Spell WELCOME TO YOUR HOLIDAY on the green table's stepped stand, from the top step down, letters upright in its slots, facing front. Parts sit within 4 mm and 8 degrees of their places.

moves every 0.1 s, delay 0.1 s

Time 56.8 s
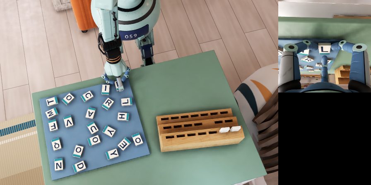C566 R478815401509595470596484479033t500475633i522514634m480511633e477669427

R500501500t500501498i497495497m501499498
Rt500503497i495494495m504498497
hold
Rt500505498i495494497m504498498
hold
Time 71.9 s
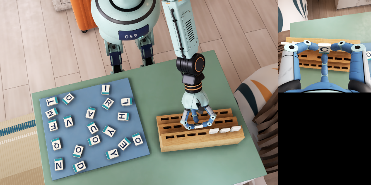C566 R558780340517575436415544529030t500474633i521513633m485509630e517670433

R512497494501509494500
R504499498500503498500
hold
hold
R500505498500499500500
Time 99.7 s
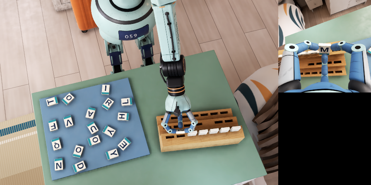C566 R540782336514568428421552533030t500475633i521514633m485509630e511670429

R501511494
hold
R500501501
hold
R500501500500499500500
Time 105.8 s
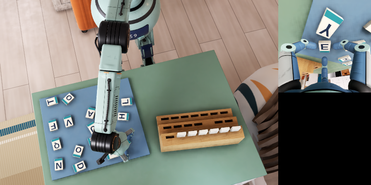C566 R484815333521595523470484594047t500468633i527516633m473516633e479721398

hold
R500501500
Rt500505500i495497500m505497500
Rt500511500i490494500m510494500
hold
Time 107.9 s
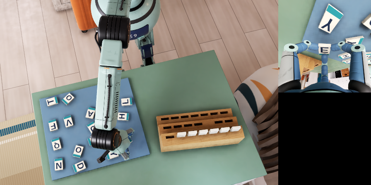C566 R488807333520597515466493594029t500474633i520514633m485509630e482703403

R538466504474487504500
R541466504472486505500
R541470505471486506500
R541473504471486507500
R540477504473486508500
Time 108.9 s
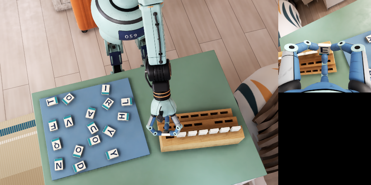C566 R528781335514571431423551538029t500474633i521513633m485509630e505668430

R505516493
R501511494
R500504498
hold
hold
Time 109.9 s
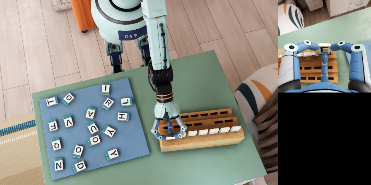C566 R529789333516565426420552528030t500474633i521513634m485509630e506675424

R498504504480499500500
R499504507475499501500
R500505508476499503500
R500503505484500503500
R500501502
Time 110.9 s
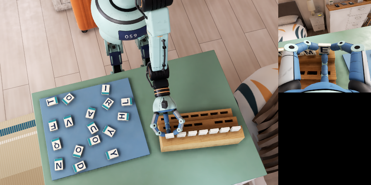C566 R528790335516533407418557506029t500474633i521513634m486508629e511685416

R500493498507500499500
R501494497514501499500
R502495496517501499500
R502495496517501499500
R501495495518501499500
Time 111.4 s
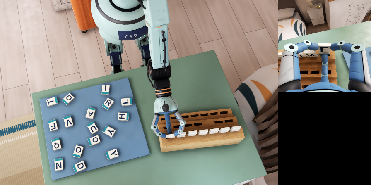C566 R529787334515551415419556518029t500474633i521513634m485508630e508676423

R501495496517501499500
R501497498510500500500
R501499500
R501500500501500500500
hold
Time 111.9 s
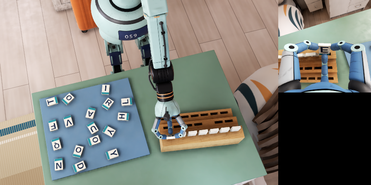C566 R529786333515566426419551529029t500474633i521513634m485508630e506673425

R500500500
hold
R500505501
R499509501500500499500
R498508499499500499500
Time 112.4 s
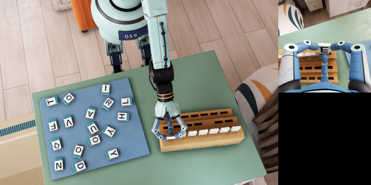C566 R529788333515566426420552530029t500474633i521513634m485508630e506674424

R498506497496500499500
R498505500487499500500
R498504505479499500500
R499504508476499502500
R500504507478499503500
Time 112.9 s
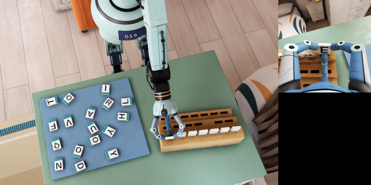C566 R528790334516544412419557514029t500474633i521513634m486508629e509681419

R500504504486500502500
R500502501494500501500
Ri495493495m498502502
hold
R500500499
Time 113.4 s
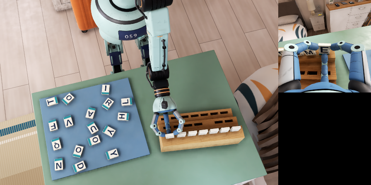C566 R528790335516533407418557506029t500474633i521513633m486508628e511686416

R500497499
R500493499501500500500
R500493497507500500500
R501494497514501499500
R502494497518501499500
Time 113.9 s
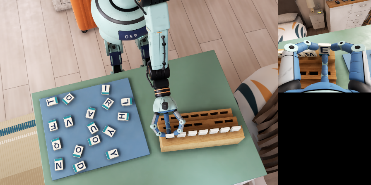C566 R529788334516543411419557513030t500474633i521513633m485509630e509680420

R502494497518500499500
R501494496518500499500
R501495496517501499500
R501497498511501499500
hold
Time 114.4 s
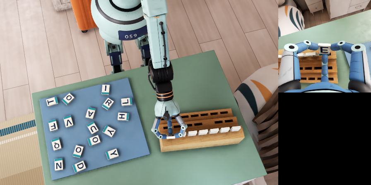C566 R530786333516566427420552530030t500474633i521513633m485509630e506672426

R500500500
hold
R500501500
R500506500498500500500
R500510500495500501500
R499509499494500501500
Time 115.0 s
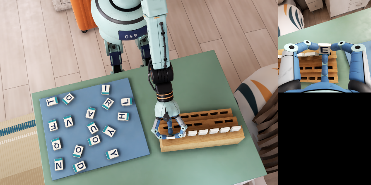C566 R529788333515564425419552528030t500474633i521513633m485509630e506674424

R498506498494500500500
R497504501488500499500
R497504505480500500500
R499505507477499502500
R500505507480498504500
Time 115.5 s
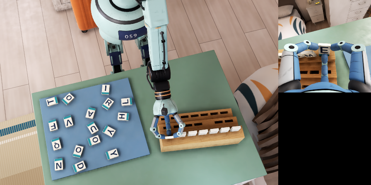C566 R528790334516542411419557513029t500474633i521513633m486508629e509682418

R500504504488499503500
R500502501495500501500
hold
hold
R500497499
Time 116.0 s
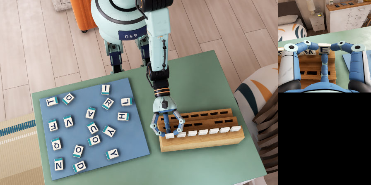C566 R528790335516533407418556506029t500474633i521513633m487508629e511686416

R500494499501500500500
R500493497507500499500
R501494496514500499500t500506497i496493497m500499500
R501494496518500499500
R501495496519500498500
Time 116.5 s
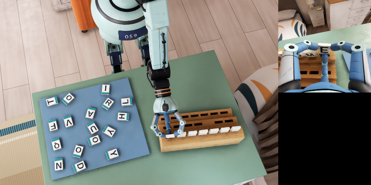C566 R529788334516548414418555516030t500474633i521513633m485509630e508678421

R502494495519499498500
R502495496517499499500
R501496498511500500500
hold
R500500500
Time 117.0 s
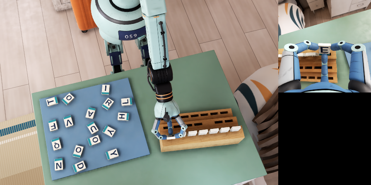C566 R530786333517567428419551528030t500474633i521513633m485508630e505672425

hold
R499500500
R500497500
R500492500
R500486500
R499484504502500500500
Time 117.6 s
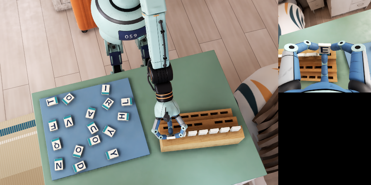C566 R529784333517567428419551528030t500474633i522513633m485508630e505670427

R496495520511501501500
R492510538522501502500
R490522549528501503500
R488529553530501504500
R487533553530501504500
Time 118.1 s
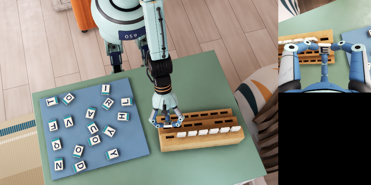C566 R526788351513587453418536544030t500474633i522513633m485508630e503665433

R488535552531502503500
R488538552533502503500
R489538550533502503500
R491533541530502502500
R492528532525502501500
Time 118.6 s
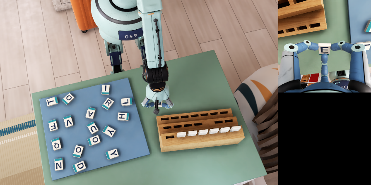C566 R519808380507599508418501557030t500474633i522513633m485508630e503675422

R495523518515501500500
R499519506506501500500
R500514501
R500509500500500500500t500504498i497495498
Rt500501499i499498499
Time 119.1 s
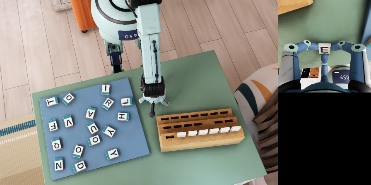C566 R517818387506596526419489558030t500474633i522513633m485508630e503683415

R500502500t500499500i501500500m499501500
Rt500496500i503502500m497502500
Rt500494500i505503500m495503500
Rt500493500i508504501m490506502
Rt500497500i508503501
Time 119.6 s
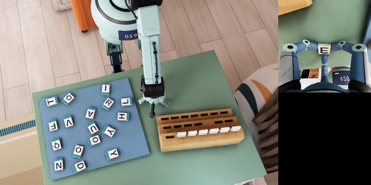C566 R517818387506596526419490558037t500469633i523515632m482510630e503684415

Rt500500499i507503501m493504502
Rt500502500i506502501
hold
hold
R500491500
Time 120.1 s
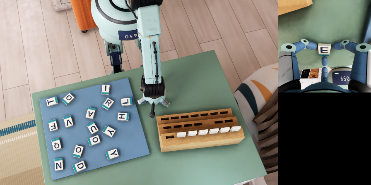C566 R517818387506596526419490558047t500469633i528517632m474515632e503684415

R500481500i504500502
R500478500501500500500i498498501
R500481500503501501500i496498500
R500484499504501502500
R500487499504501503500i497499499
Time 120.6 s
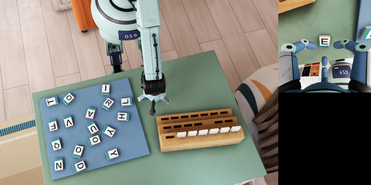C566 R517808387505596529420487558047t500469633i528516633m474515632e503678419

R500492500
hold
hold
hold
R501511500500501500500
R501521500
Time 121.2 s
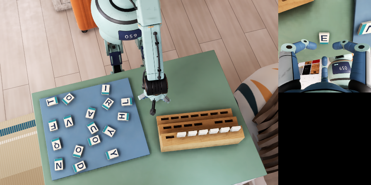C566 R517807387504595530421484559046t500469633i527515633m474515632e503679419

R501523500500501500500
R501520500
R500514501500501500500
R500509500
hold
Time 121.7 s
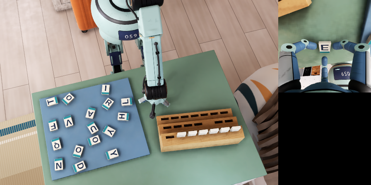C566 R517817387504595531422484560046t500469633i527515633m474515632e504685415

R500501500
Rt500504500i495497500m505498501
Rt500510500i490495500m509495501
R500501500i491495500m506497501
Rt500505500i495497500m505497500
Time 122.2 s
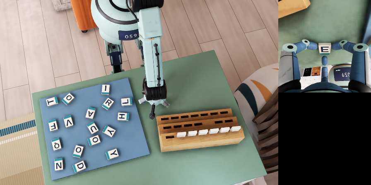C566 R517818387504595531422484560035t500474633i522513633m479512633e504685414

Rt500500498i498497497m501499498
Rt500502497i496494496m503498497
Rt500503497i495494496m504498497
Rt500506498i495494497m504498498
hold
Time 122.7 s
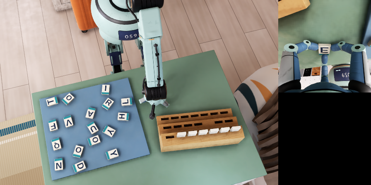C566 R517818387504595531422484560031t500474633i520514633m484510630e504685414

Rt500505498
hold
R500499500
R500496500
R500493500
R500487500i496492496
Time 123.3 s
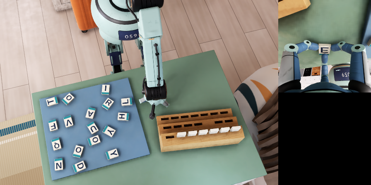C566 R517817387504595531422484560029t500474633i520514633m486509630e504684415

R501481498498500499500
R503477487488500497500
R506474473477500495500
R508470461470499495500
R510468453467499496500
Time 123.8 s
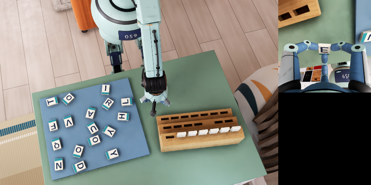C566 R519805378510599508421503562029t500474633i521513633m486509630e502671426

R512466448466499497500
R512467447467499499500
R512469446467500500500
R513471447467500500500
R512476455471500500500
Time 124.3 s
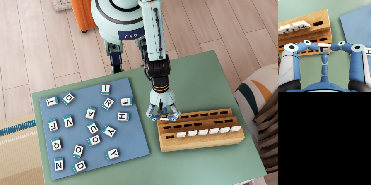C566 R526787348514585449421541546029t500474633i521513633m486509630e503666432

R509484464476500501500
R506500476485500500500
R503513487494500500500
R501512494
Rt500505497i496493497
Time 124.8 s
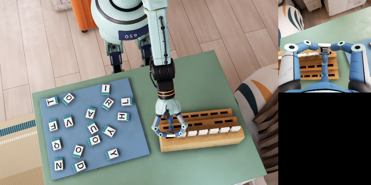C566 R530785333514567427421552533029t500474633i521513633m486509630e506671427

hold
hold
R500507501499499500500
R499513501498497501500
R498511499498498501500
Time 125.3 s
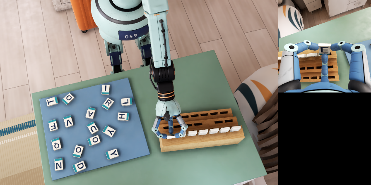C566 R530787333514566426421552531029t500474633i521513633m486509630e506673425

R498506498496499500500
R497504501488499499500
R498505505480499500500
R499505507475499502500
R500505508475500503500
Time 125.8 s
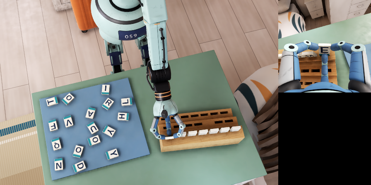C566 R528790334516549414420557517029t500474633i521513633m486509630e509680419

R500503505484500502500
R500501502
hold
hold
R501502503504500504500
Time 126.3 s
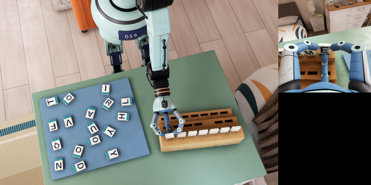C566 R528790335516532407418557506029t500474633i521513633m486508629e511686416

R502504506509500507500
R502504505510500508500
R502503502509501508500t500504498i497495498
R502502500507501507500t500501499i499498499
R501501500506500504500t500499500i500501500m499501500
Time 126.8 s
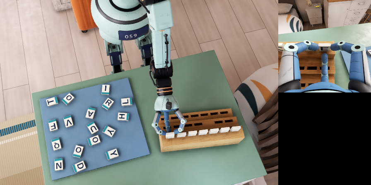C566 R529792337510546412412545514029t500474633i522513633m486508629e512681420

R500501500t500497500i502502500m497502500
Rt500494500i504503500m495503500
Rt500496500m491505502
Rm491505502
Ri501500499m493504502
